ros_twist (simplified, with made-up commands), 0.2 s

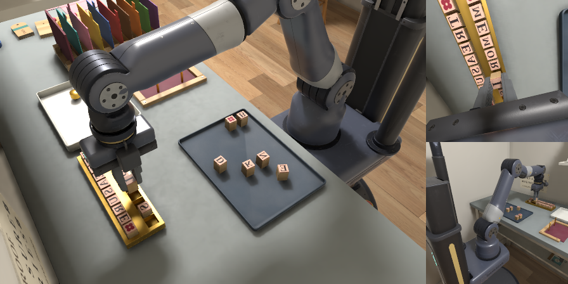R 604 18 863, 0 0 -100, -100 0 0, 19. Base. Camera 706 423 1390, -39 -55 -74, -82 58 0

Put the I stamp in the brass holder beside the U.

twist: {linear: {x: -0.002, y: -0.001, z: -0.001}, angular: {x: 0.00, y: 0.00, z: 0.00}}
gripper: {position: 0.015}
cmd_vel: {linear: {x: 0.000, y: 0.000}, angular: {z: 0.00}}
